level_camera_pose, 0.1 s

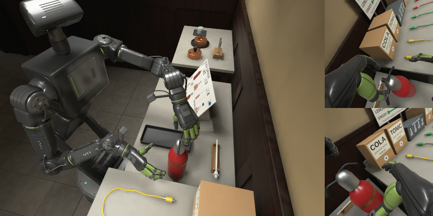R -9 756 415, 86 41 30, 33 -1 -94, 96, tips 15 -27 114, 21 121 115, 4 121 116, -13 122 112, -29 118 91. L 82 622 451, 0 100 0, -50 0 87, 60, tips 15 -9 124, 21 -85 126, 4 -84 125, -12 -85 122, -27 -87 109. Base. Camera 966, 1 72 69, 100 -1 0
R498689354586541530533499406096t500500500i500500500m500500500r500500500l500500500 L520656363500600500450500587060t500500500i500500500m500500500r500500500l500500500 B500500500

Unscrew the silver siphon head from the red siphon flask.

R499691354586541530533499406096r500500499
